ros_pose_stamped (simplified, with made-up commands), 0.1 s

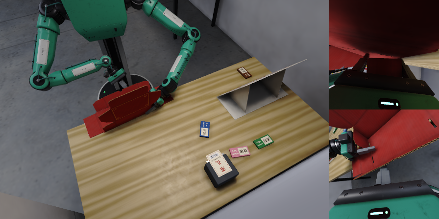R 433 48 831, 60 40 -69, 7 -89 -46, 0. L 584 130 796, 15 -83 -53, 98 19 -2, 84. Base. Camera 1278 97 1777, -54 12 -83, 27 96 -3
right_pose: {position: {x: 0.4333, y: 0.0482, z: 0.8311}, orientation: {x: -0.919, y: 0.045, z: -0.316, w: 0.233}}
right_gripper: {position: 0.0000}
left_pose: {position: {x: 0.5843, y: 0.1298, z: 0.7965}, orientation: {x: 0.553, y: 0.679, z: -0.313, w: 0.367}}
left_gripper: {position: 0.0841}
base: {forward: 0.0000, left: 0.0000, turn_left: 0.000}

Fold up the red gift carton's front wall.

right_pose: {position: {x: 0.4651, y: 0.0549, z: 0.8443}, orientation: {x: -0.917, y: 0.044, z: -0.319, w: 0.235}}
left_pose: {position: {x: 0.5831, y: 0.1303, z: 0.7876}, orientation: {x: 0.561, y: 0.678, z: -0.299, w: 0.368}}
left_gripper: {position: 0.0838}
